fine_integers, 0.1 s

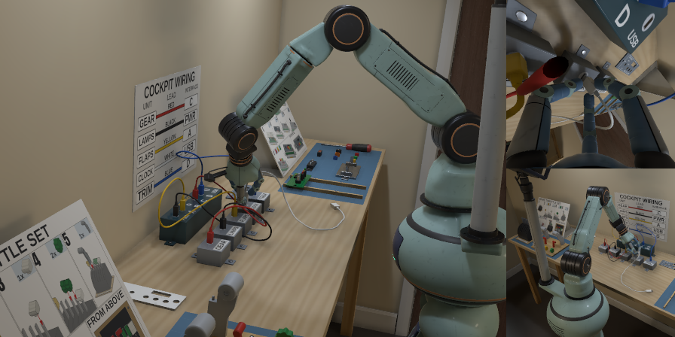R 517 -21 80, 5 -59 -80, 11 -80 60, 20, tips 0 -22 146, 16 6 148, -14 5 147. Base. Camera 95 1558 636, 24 -93 -29, -96 -27 7
51734,-2083,7951,24985,1526,165,2006,0,-2239,14650,1559,615,14759,-1411,491,14652,0,0,0

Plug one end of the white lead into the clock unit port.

51603,-2371,7550,24991,1526,161,483,0,-2164,14657,874,629,14474,-624,420,14365,-8,5,0
